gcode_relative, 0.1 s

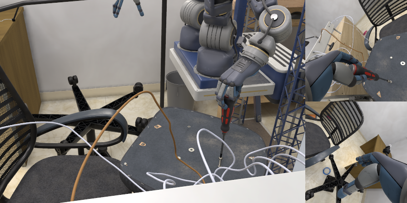R 521 8 951, 0 0 -100, 100 0 0, 81, tips 13 -10 103, 18 89 104, 3 90 105, -11 90 102. L 339 582 878, 4 2 -100, -92 -39 -5, 21, tips 12 -20 104, 19 -53 105, 5 -55 105, -8 -36 47. Camera 650 1224 1289, -16 -84 -51, -98 18 1

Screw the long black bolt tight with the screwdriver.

T1 G91 G1 X0.0 Y-0.1 Z0.0
T2 G91 G1 X-0.9 Y0.1 Z-0.2 A-0.1 B-0.1 C10.5 S6.6
